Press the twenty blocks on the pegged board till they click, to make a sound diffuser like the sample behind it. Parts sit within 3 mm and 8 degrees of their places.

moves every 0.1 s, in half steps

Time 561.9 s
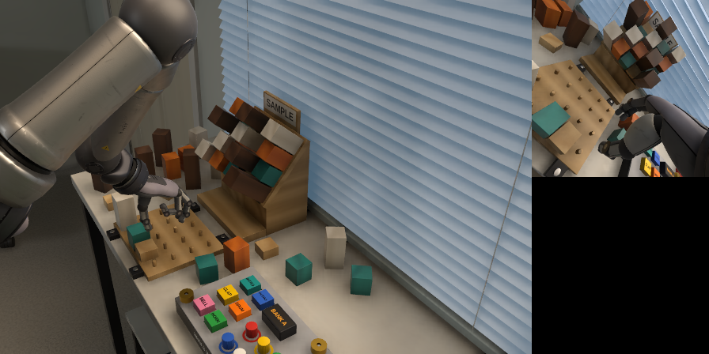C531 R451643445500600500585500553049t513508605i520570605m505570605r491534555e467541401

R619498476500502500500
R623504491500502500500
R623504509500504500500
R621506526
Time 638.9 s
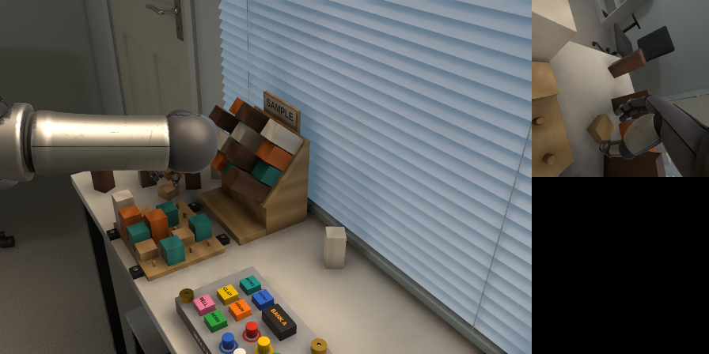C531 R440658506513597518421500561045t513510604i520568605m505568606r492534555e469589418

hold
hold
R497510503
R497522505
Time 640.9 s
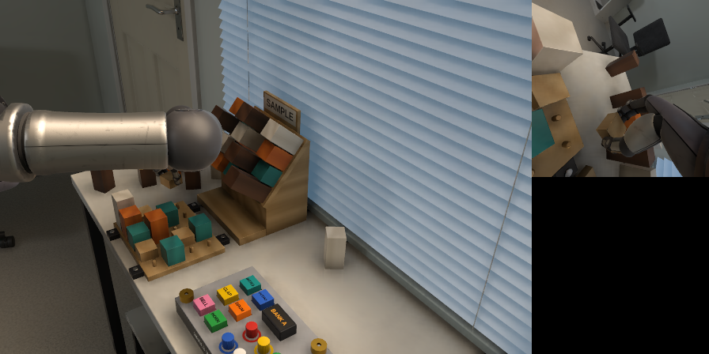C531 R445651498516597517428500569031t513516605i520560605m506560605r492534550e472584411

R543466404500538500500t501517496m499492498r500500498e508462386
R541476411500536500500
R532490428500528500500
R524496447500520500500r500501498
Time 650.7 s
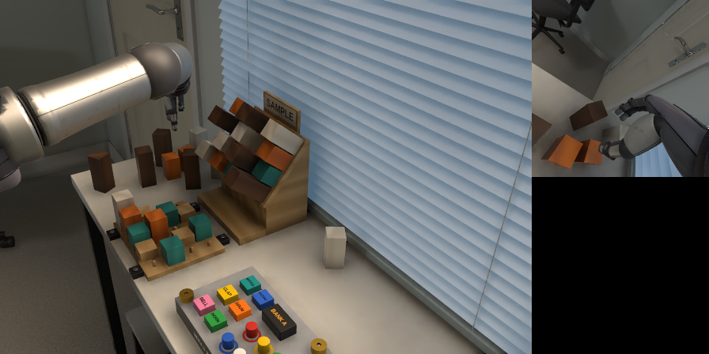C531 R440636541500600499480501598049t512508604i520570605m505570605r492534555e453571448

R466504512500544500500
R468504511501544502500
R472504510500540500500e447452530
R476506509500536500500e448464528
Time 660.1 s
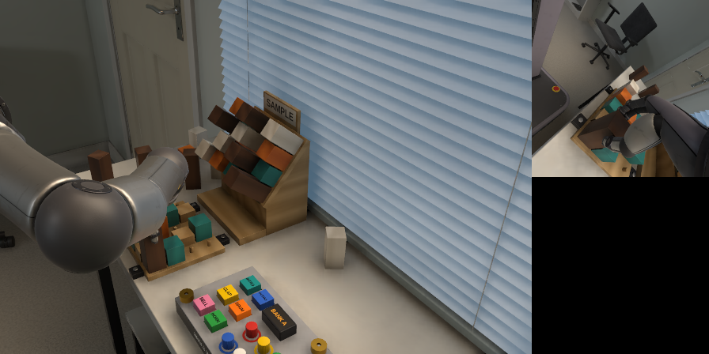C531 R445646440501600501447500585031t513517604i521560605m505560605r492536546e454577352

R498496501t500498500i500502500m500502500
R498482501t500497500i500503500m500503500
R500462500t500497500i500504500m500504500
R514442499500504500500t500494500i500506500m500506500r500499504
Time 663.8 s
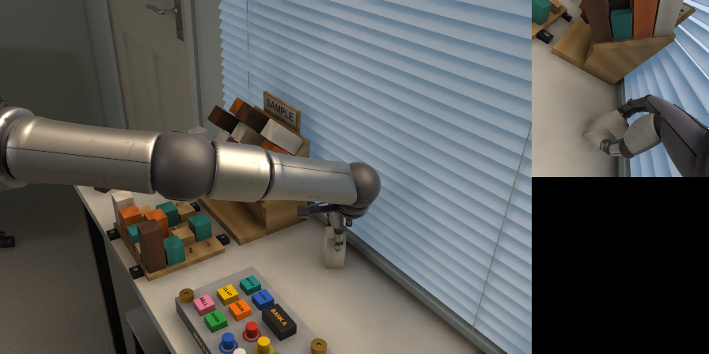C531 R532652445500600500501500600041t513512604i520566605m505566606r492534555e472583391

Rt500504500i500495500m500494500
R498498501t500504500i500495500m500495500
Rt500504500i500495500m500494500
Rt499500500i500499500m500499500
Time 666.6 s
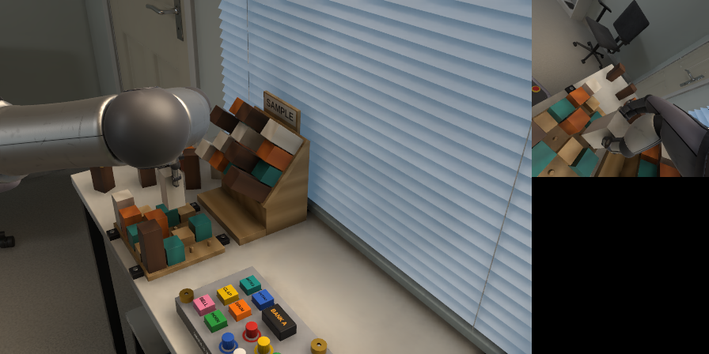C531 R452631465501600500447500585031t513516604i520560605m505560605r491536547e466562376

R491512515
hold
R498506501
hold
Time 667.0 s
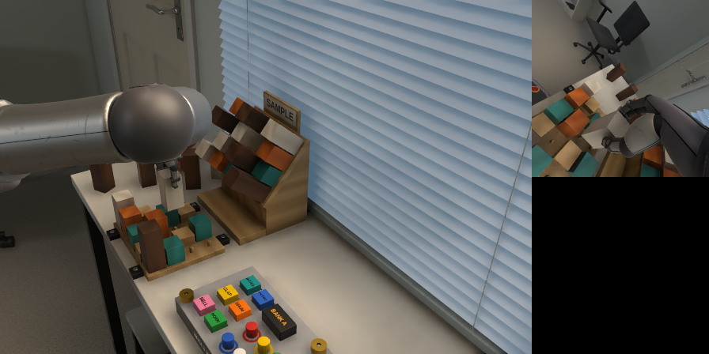C531 R451632466501600501447500585031t513516604i520560605m505560605r491536547e467562379

R498500501
hold
hold
R498502501500498500500
R498510504
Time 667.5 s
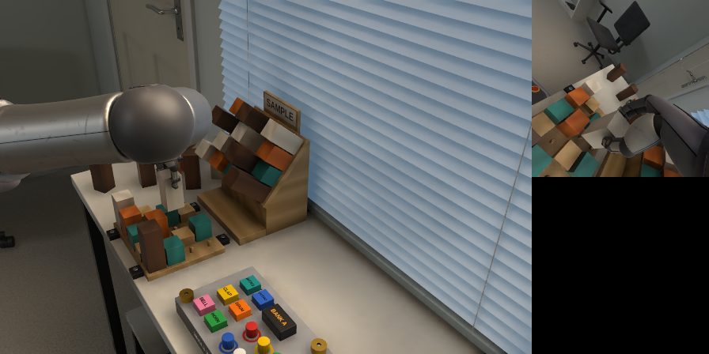C531 R451633466501600501446500584031t513516604i520560605m505560605r491536547e467562379

R497522505
R497536503
R498546501
R498552501
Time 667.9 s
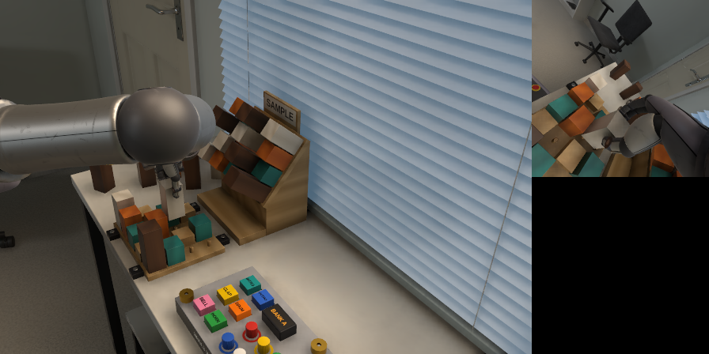C531 R451640467500600501446500584031t513516604i520560605m505560605r491536547e468564381

R498544501
R498534501
R497520500
R497512500
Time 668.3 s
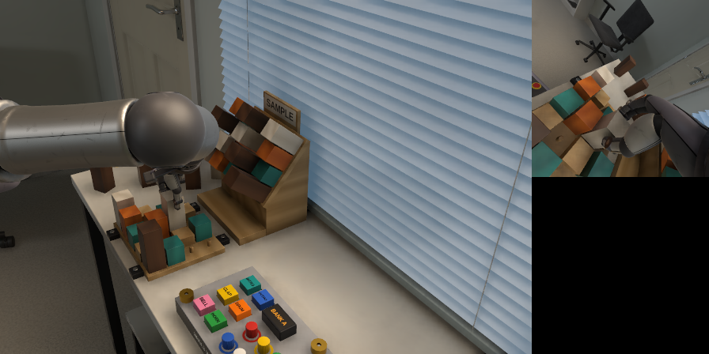C531 R451645467500600501446500584031t513516604i520560605m505560605r491536547e469566383

R498508501
R498506501
R498506501
R498506501
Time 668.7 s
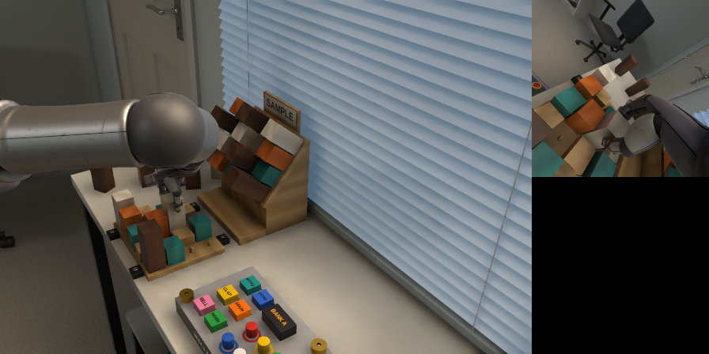C531 R451647467500600501446500584031t513516604i520560605m505560605r491536547e470567384

hold
R498502501
Rt500516496m500491497
hold
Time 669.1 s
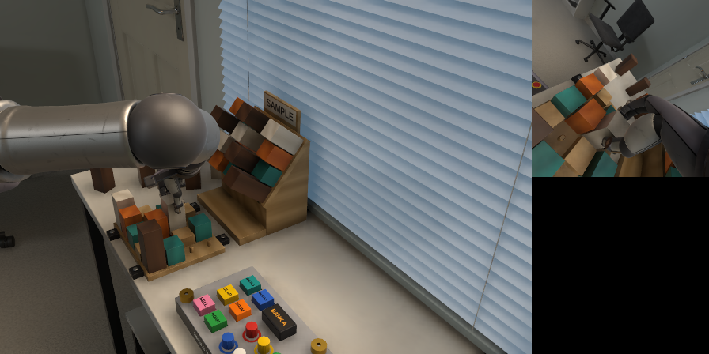C531 R451648467501600501446500584031t513516604i520560605m505560605r491536547e470567384

hold
R498504501t502526493i499487497m500487496r500500501
R498510501t503535487i498482495m499482493
R497516500t504536486
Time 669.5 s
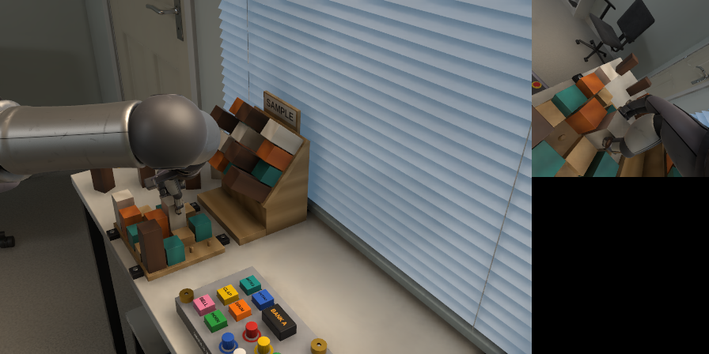C531 R451649467500600501446500584030t512517604i520559605m505559605r491536547e470568385

R497520500t504537485i498482494m499481492
R498520501r500500499
R500522500i498481494
R499522498
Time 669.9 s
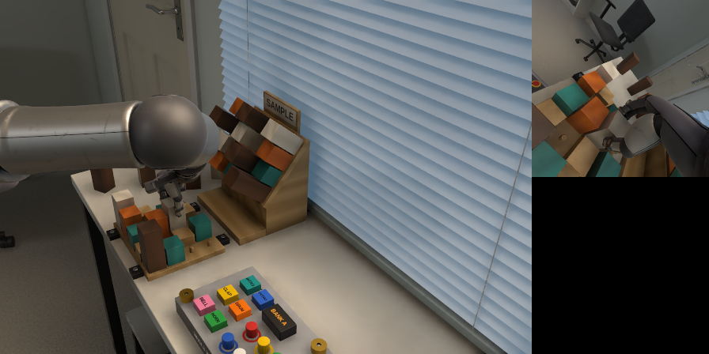C531 R451650467501600501446500584029t512517604i520559605m505559605r491536547e470568386

hold
R499506498
R500494500
R500492500
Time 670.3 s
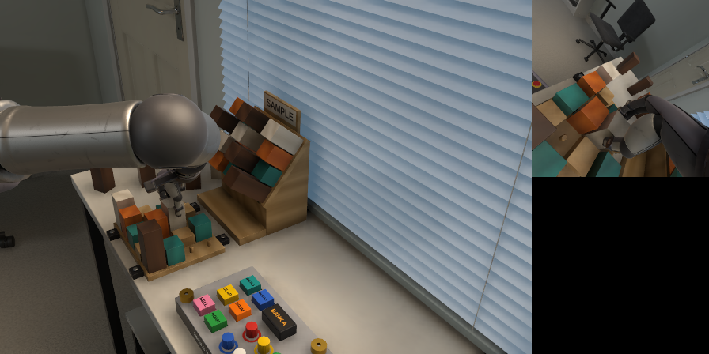C531 R451650467501600500446500584030t512517604i520559605m505559605r491536547e470568385

R500492500
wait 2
R500496500t503528491i498486496m499485494
R500498500t501510498i499495499m500495498
Rt500499500i500501500m500501500
R500496500t500498500i500502500m500502500
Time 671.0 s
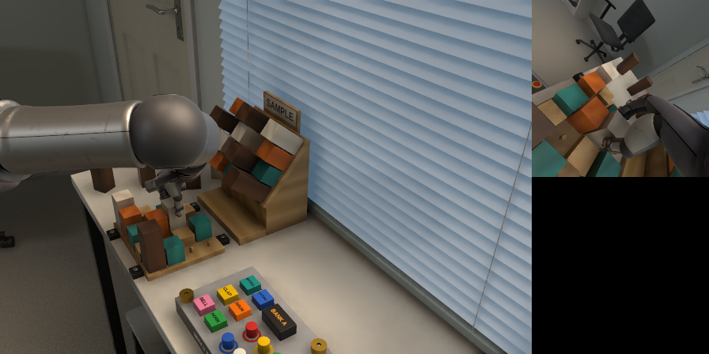C531 R451650467501600501446500584032t512516604i520561605m505561606r491536547e470568385

R498482501t500497500i500503500m500503500e498498494
R498464501t500496500i500503500m500503500e494488487
R498442507499502498500t500494500i500506500m500506500r500499504e493480488
R497430512t501496500i500504500m500504500r501498505
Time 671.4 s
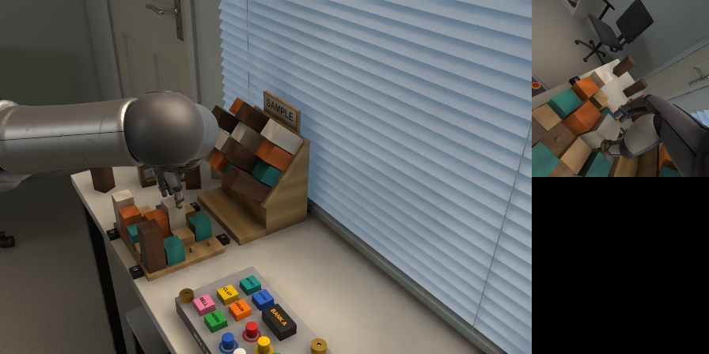C531 R451643467501600500447500585043t512511604i520566606m505566606r491535548e469566383

R497446512t501499500r501498506e496488488
R498472507r500499505e498508488
R499490508502502499500i500501500r500500504e502518493
R502484537503510495500e504490525
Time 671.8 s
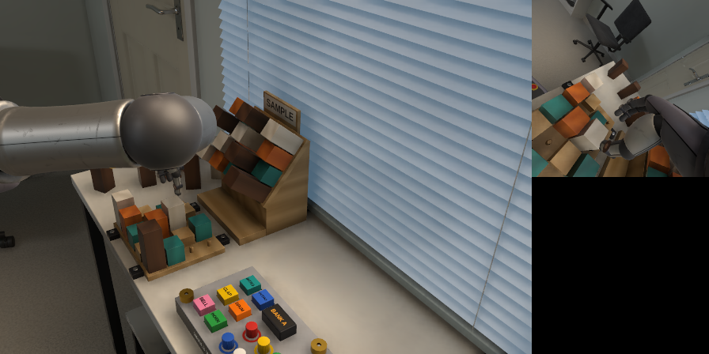C531 R451637469501600501447500585044t512511604i520567606m505568606r491534554e469566382

R502472573504520492500
R503468603504528489500
R503470613506530488500
R504476614507530487500e480434616
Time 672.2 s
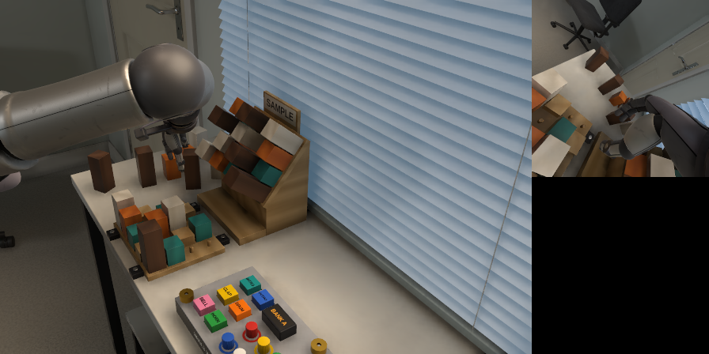C531 R452633484508600502460501592044t513511604i520568606m505568606r492534555e469557397

R506480613507532487500e468438620
R504488614506532485500e459448625
R504498614504530486500
R504516602503526488500
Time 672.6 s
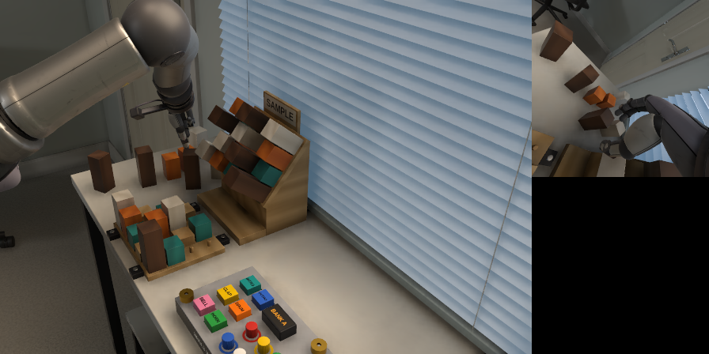C531 R454631507518598503480500598044t513511604i520568606m505568606r492534555e462548419

R504532582502522490500
R501540553502516493500
R501540530502510496500
R502532512
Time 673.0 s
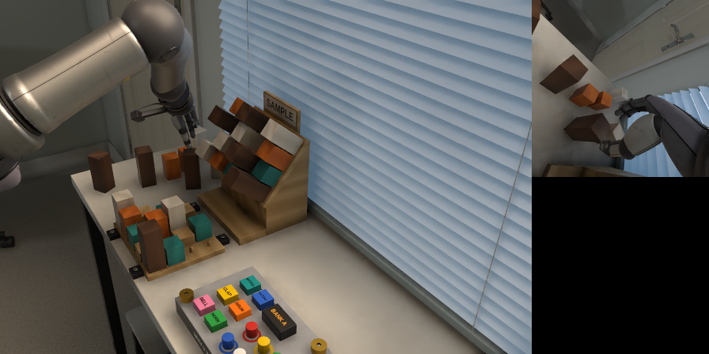C531 R454637517522598502490500599044t513511604i520568606m505568606r492534555e458551432

R501522504
hold
R497504500
hold
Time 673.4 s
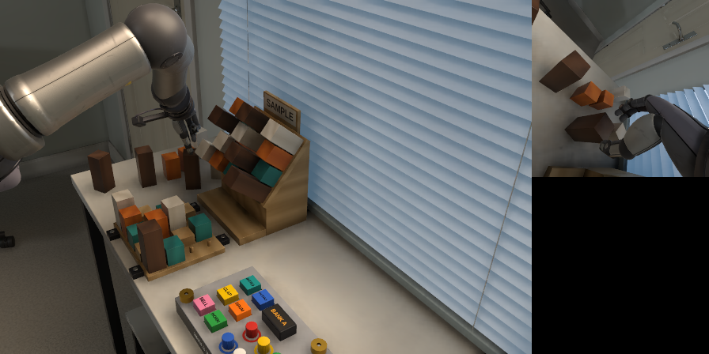C531 R454640517522598502490500599044t513511604i520568606m505568606r492534555e459553433

hold
hold
R498510501500500497500
R497520503
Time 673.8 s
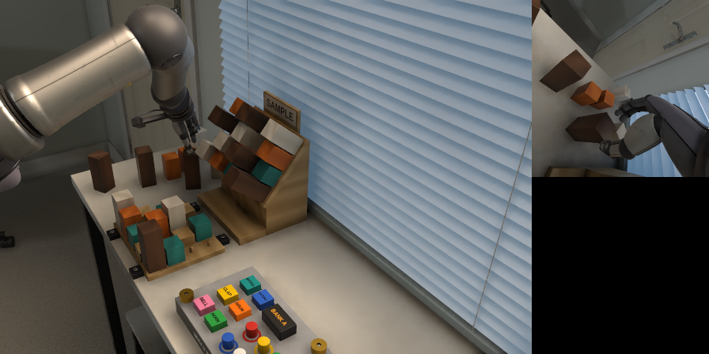C531 R454641517522597502490500599044t513511604i520568606m505568606r492534555e459554433

R495528504
R497530503
R498530501
R500524500t500504501i500496500m500495500
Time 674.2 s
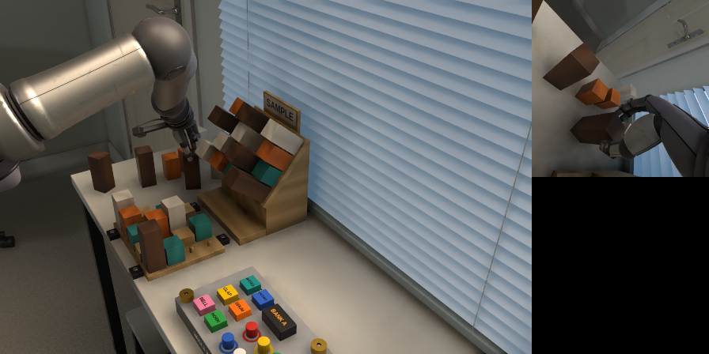C531 R454646517523597502490500599044t513511604i520568606m505568606r492534555e460558434

R500518500t500505501i500495500m500494500
R497512500t500505500i500495500
R497506500t500505500i500494500m500494500
Rt500506500i500494500m500494500
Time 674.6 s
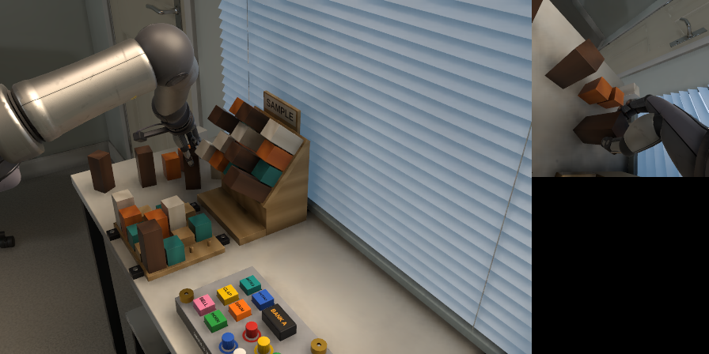C531 R454648517523597502490500599033t513515605i520562606m505561606r492534555e460561435

Rt500500499i500497500m500499500
Rt500507498m500497498
Rt501513497i499496498m500495497r500500498
R500496500t501518496i499493498m500492497
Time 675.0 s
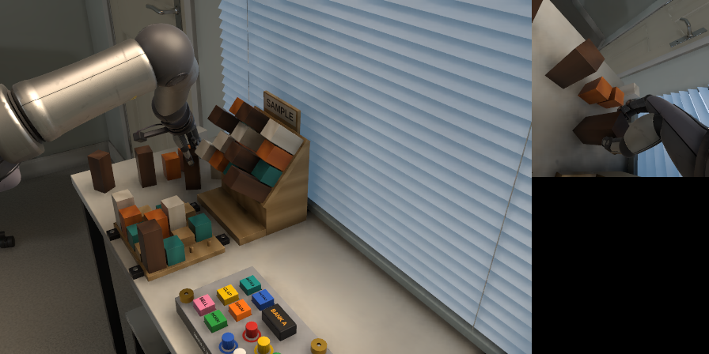C531 R454648517523597502490500599032t513516604i520561606m505561605r492534555e460561435

R499482498r500500497
R497460497
R494436492500498500500r500500498
R486416483500496500500r500500498
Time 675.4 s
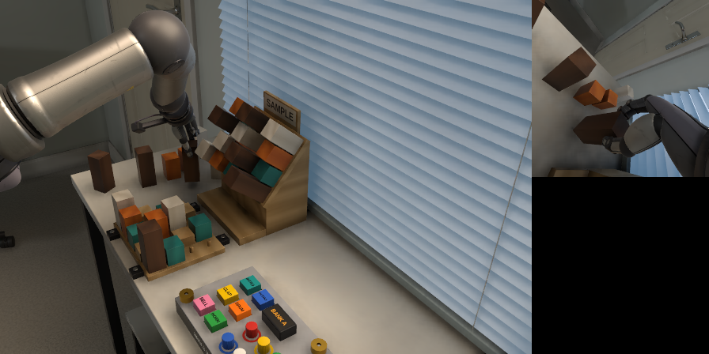C531 R454641517523597503489500599031t512517604i520561605m506561605r492534552e459556434

R476408463500490500500
R461412442500486500500r500500498
R449434420500480500500e497440420
R445456403500476500500r500501498e506458411
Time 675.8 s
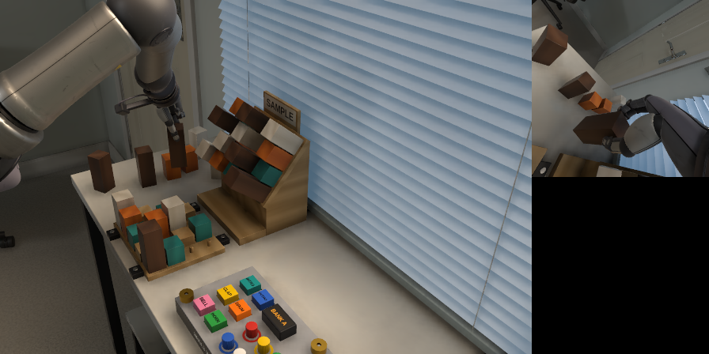C531 R447627506523597505480499598031t512517604i520561605m506561605r492534550e457542423

R455474390500470500500
R474482385498468501500
R504488397498470501500t502516497r500501498e486464409
R529488415500476500500e502496403
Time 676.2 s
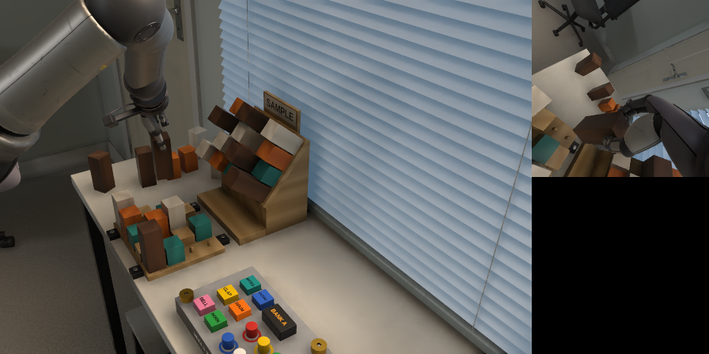C531 R444623486521597509462500592031t513517604i520561605m506561605r492535548e457536406

R546490430500478500500e528546388
R557492437500478500500e542586379
R562494440500478500500e535598387
R555498451500482500500e520580413
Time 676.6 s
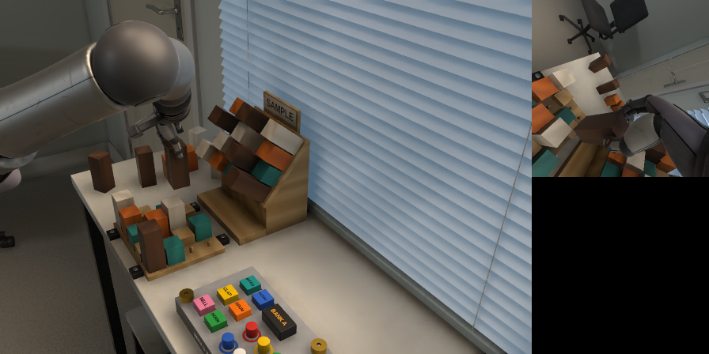C531 R455622475520597512451499587031t513517604i520561605m506561605r492536547e463547385

R542502463499486498500e508556443
R522506480
R509508492
R502508499
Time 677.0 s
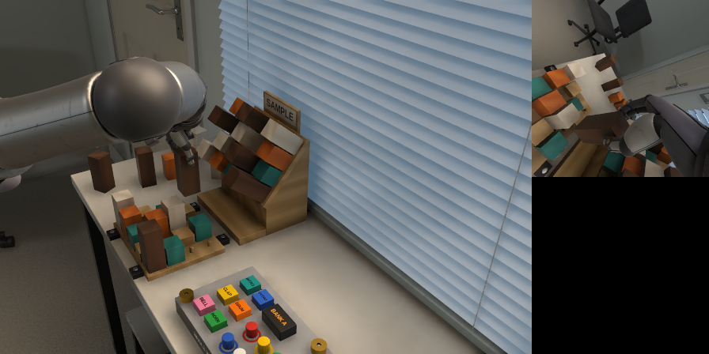C531 R459623471520597513447499585031t513517604i520561605m506561605r492536547e464555378

hold
hold
R497500503
hold
hold
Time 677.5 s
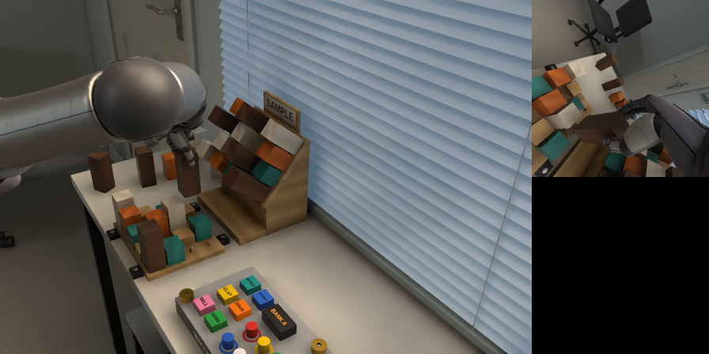C531 R459624471520597513447500585031t513517604i520561605m506561605r492536547e464555378

hold
R497504503t500515497i499492499m499492498r500501500
R498510504499498498500
R498520504
R497528503
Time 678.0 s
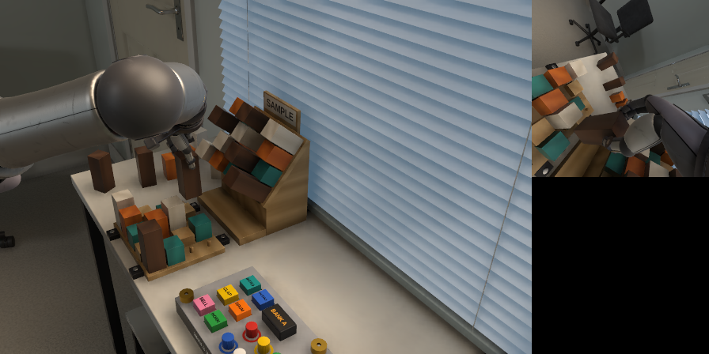C531 R459626472520597512446500584031t513517604i520561606m505561605r492537547e465555379

R498546501
R498562501
R498564501
R498554501
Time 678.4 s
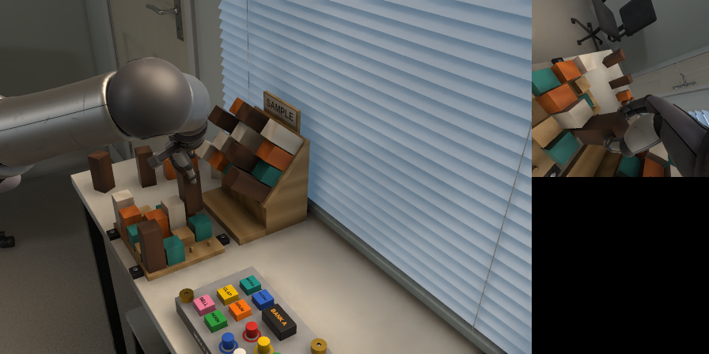C531 R459636472520597512446500584031t512517604i520561606m505561605r492537547e467557383

R498538501
R497526500
R497514500
R497510500
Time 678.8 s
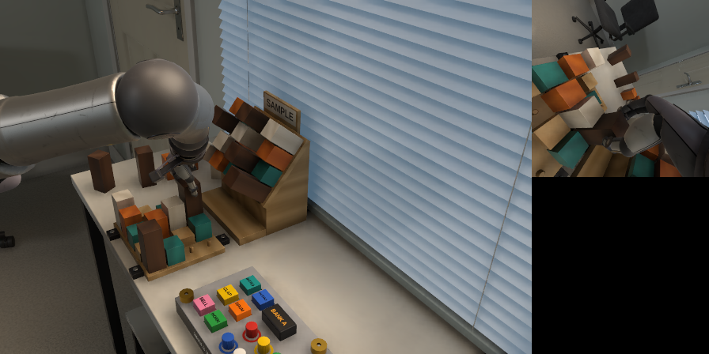C531 R459641472520597513446500584031t512517604i520561606m505561605r492537547e468558386

R498508501
R498506501
R498506501
R498506501
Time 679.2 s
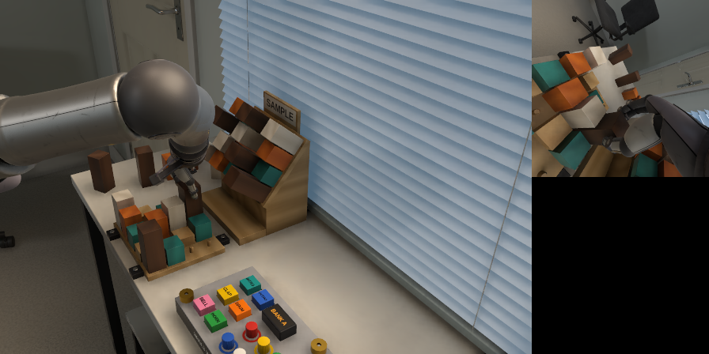C531 R459643472520597513446500584031t512517604i520561606m505561605r492537547e468558387

hold
hold
R500502500
R500498500
R500492500
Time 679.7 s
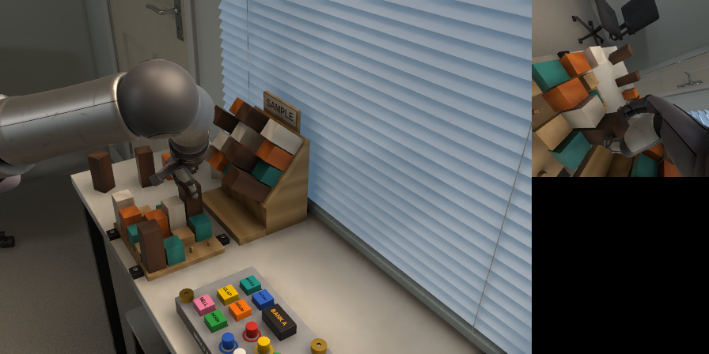C531 R459643472520597513446500584031t512517604i520561606m505561605r492537547e468558387

R498486501
R498486501
hold
hold
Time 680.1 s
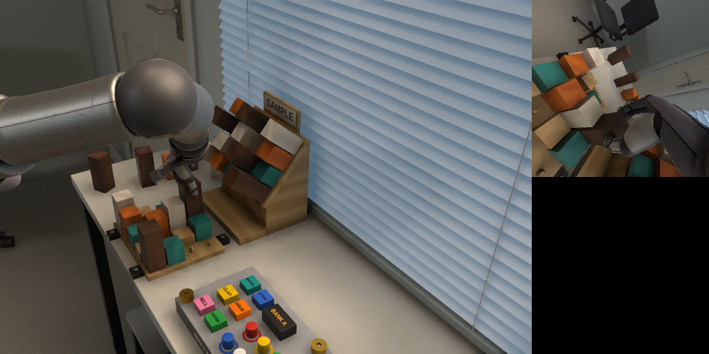C531 R459641472520597513446500584031t512517604i520561606m505561605r492537547e468558386

hold
R498498501498502504500
R497500500496504508500
R497504500
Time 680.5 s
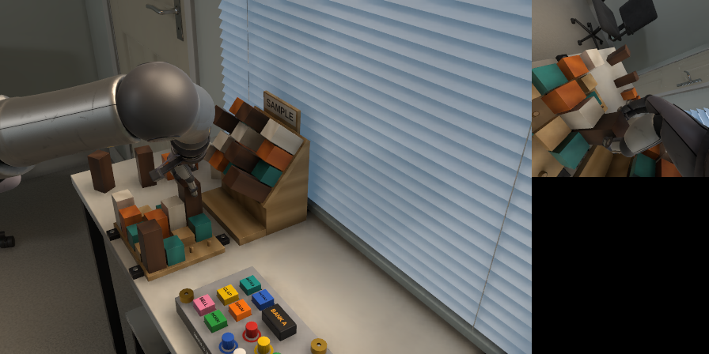C531 R459641472518598511447500585031t512517604i520561606m505561605r492537547e468559385

R498506501
R500506503
R498506501
R498504501
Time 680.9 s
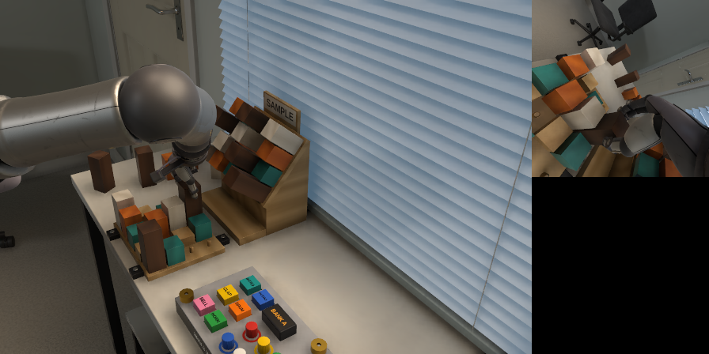C531 R459642472517598511447500585031t512517604i520561606m505561605r492537547e468559386

hold
hold
R497498503
hold
R496498501
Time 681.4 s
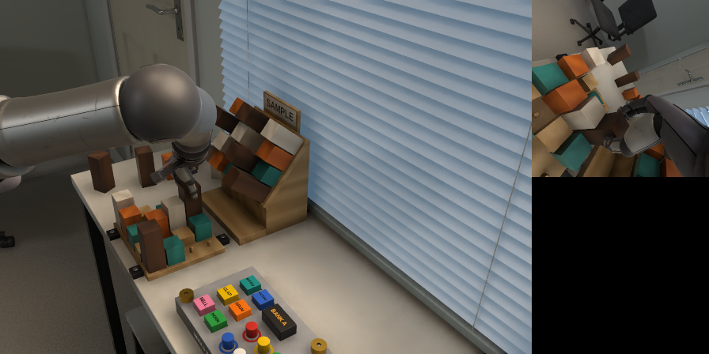C531 R459643472517598511447500585031t512517604i520561606m505561605r492537547e468559386

hold
R497498500
R499498498
hold
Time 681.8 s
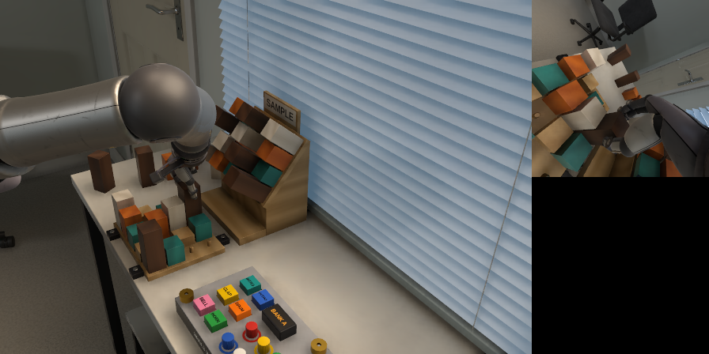C531 R459643472517598511447500585031t512517604i520561606m505561605r492537547e468559386

R500500500
R501500502
R501498504
R498500504
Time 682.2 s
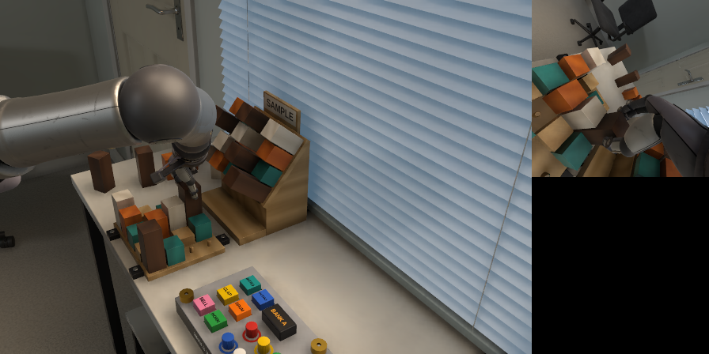C531 R459643472517598511447500585031t512517604i520561606m505561605r492537547e468560386

R497502503
R497504500t502516496m500493498
R497504500
hold
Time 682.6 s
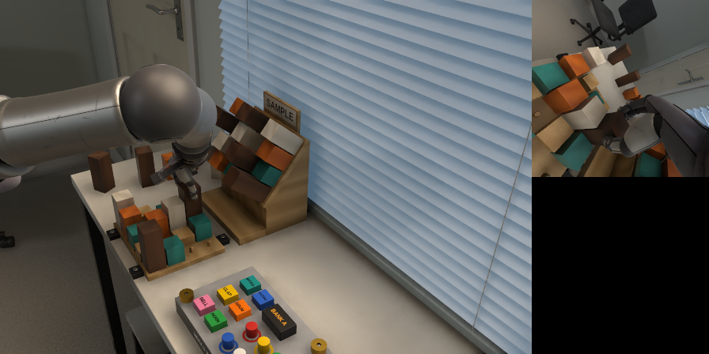C531 R459643472517598511447500585031t512517604i520561606m505561605r492537547e468560386

hold
hold
R498504501t502519495i499490497m500491497
R498508501t503530490i499484495m500485495r500499501
R498516501t504535486i498482494m499483494e506518501
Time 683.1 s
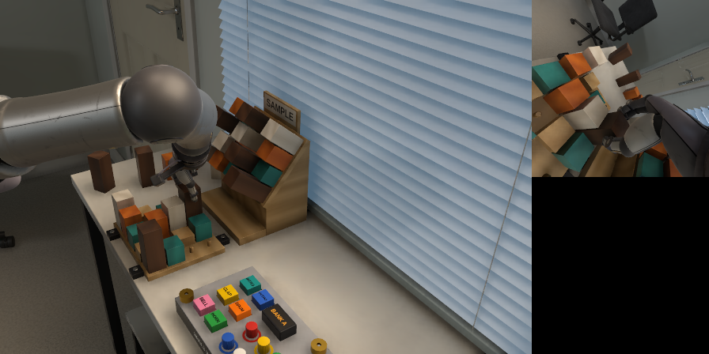C531 R459644472517598511447500585030t513517604i520560605m505560605r492536547e469560387

R498520501t504536485i498481494m499482493e505518503
R498520501e505514506
R500522500r500501499e503508507
R500522500498500501500e503510507
